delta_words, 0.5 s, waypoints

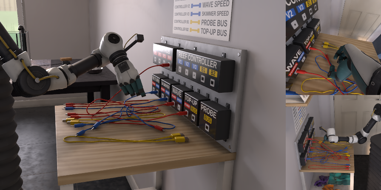R 7 264 981, 47 87 12, 14 5 -99, 12, tips 17 28 106, 17 66 108, 6 43 74, -10 40 66, -21 39 60. Base. Camera 373, 0 26 97, 100 -1 0

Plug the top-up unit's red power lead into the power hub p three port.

R right 4 down 59 near 42 tipaway 2 cw 1 open 1t500499500i500500500m500500500r500500500l500500499
